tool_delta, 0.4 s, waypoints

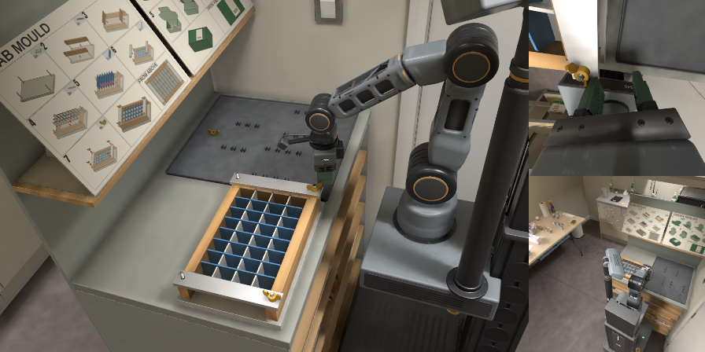R 63 867 956, -1 100 0, 1 0 100, 46. Base. Camera 968, -7 67 74, 99 10 0

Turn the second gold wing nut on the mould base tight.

R493487500500499500501 B500500500
